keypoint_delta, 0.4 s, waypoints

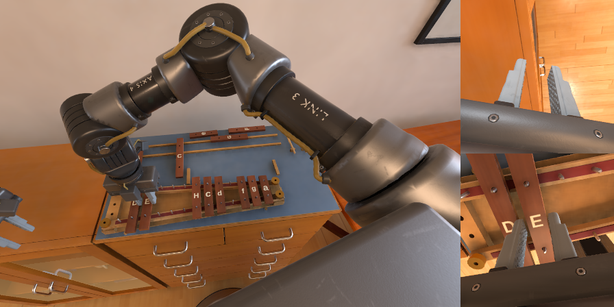R -232 504 263, 0 100 0, 99 0 12, 28. L -468 456 151, 0 100 0, -19 0 -98, 28. Base. Camera 1522, 0 76 65, 100 0 0

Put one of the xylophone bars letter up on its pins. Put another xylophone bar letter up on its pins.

R524482548496499512505499489 L500500500 B500500500
